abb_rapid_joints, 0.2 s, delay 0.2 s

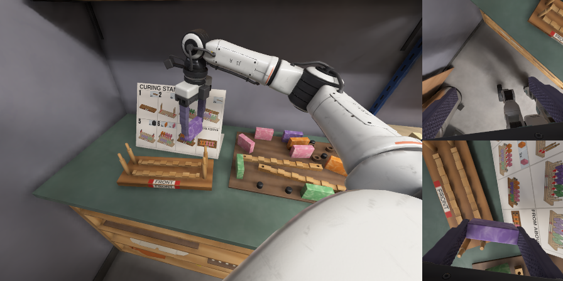R joints 91 44 -77 79 -93 96 11, 568 -279 203, 12 6 -99, 40 -92 0, 83. L joints 144 27 -127 72 -44 99 -146, 480 216 404, 0 0 -100, 0 -100 0, 128. Torso joints 384. Base. Head -36 40. Camera 139 -50 533, 62 -45 -64, -59 -81 0
T_ROB_R: MoveAbsJ [91.3,44.0,-76.9,78.8,-93.1,96.5,10.9], vmax, fine, tool0;
T_ROB_R: g_MoveTo 83.3;
T_ROB_L: MoveAbsJ [143.8,26.7,-126.7,72.2,-44.4,99.3,-146.4], vmax, fine, tool0;
T_ROB_L: g_MoveTo 128.0;
Set_torso [383.7];
Set_base [0.0,0.0,0.0];
Set_head [-35.9,39.9];

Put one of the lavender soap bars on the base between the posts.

T_ROB_R: MoveAbsJ [92.5,28.4,-77.4,66.2,-93.8,95.6,2.2], vmax, fine, tool0;
T_ROB_R: g_MoveTo 73.5;
T_ROB_L: MoveAbsJ [143.8,26.7,-126.7,72.3,-44.4,99.3,-146.5], vmax, fine, tool0;
Set_base [-0.2,0.1,0.0];
